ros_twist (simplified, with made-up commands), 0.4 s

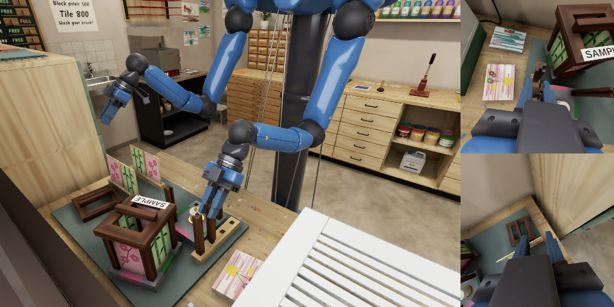R 607 -416 278, 60 -23 -77, -35 -94 0, 35. L 635 97 151, 64 0 -76, -1 -100 0, 21. Base. Camera 979 434 590, -69 -53 -49, -61 79 0

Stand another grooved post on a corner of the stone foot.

right_twist: {linear: {x: 0.000, y: 0.000, z: 0.000}, angular: {x: 0.00, y: 0.00, z: 0.00}}
right_gripper: {position: 0.035}
left_twist: {linear: {x: 0.017, y: -0.038, z: 0.091}, angular: {x: 0.00, y: 0.00, z: 0.00}}
left_gripper: {position: 0.000}
cmd_vel: {linear: {x: 0.000, y: 0.000}, angular: {z: 0.000}}
